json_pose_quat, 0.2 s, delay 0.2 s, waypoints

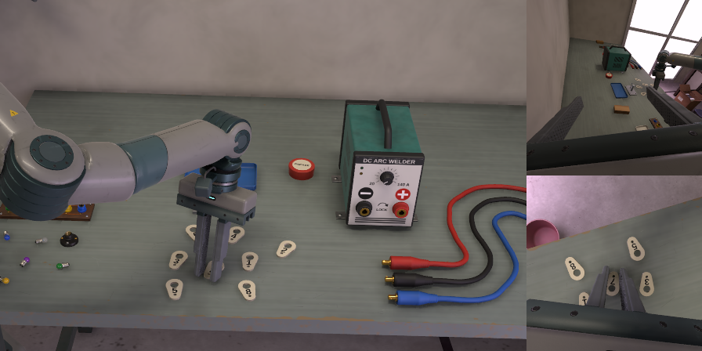R 361 -670 16, -23 -7 -97, -28 96 0, 21. L 508 -62 313, 32 -87 -37, -82 -45 34, 128. Camera -372 -1409 964, 62 53 -58, 66 -75 3
{"right": {"position": [0.361, -0.670, 0.016], "rotation": [0.122, 0.138, -0.983, 0.018], "gripper": 0.021}, "left": {"position": [0.508, -0.062, 0.313], "rotation": [0.403, 0.755, -0.336, 0.394], "gripper": 0.128}}

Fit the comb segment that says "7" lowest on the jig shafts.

{"right": {"position": [0.361, -0.670, 0.027], "rotation": [0.118, 0.141, -0.983, 0.015], "gripper": 0.016}, "left": {"rotation": [0.403, 0.754, -0.336, 0.394]}}
